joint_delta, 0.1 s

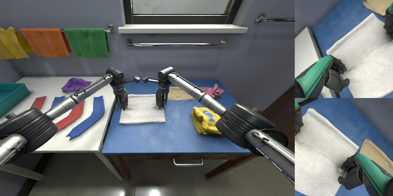R joints 74 13 -62 55 53 -85 33, 605 -74 776, -49 -2 -87, 87 5 -49, 23, tips 15 28 124, 21 67 125, 4 66 125, -12 65 122, -28 65 109. L joints 72 24 -63 65 56 -86 38, 594 136 780, -49 -2 -87, -87 -5 49, 23, tips 15 -28 124, 21 -66 125, 4 -66 126, -12 -62 121, -28 -67 109. Torso joints 204. Base. Head 0 33. Camera 165 0 1257, 73 0 -68, 0 -100 0

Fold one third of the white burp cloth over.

R498503500507495505504498t500500500i500498500m500500500r500501500l501502500 L498503500506495506503498t500499500i500501500m500500500r500497500l500500500
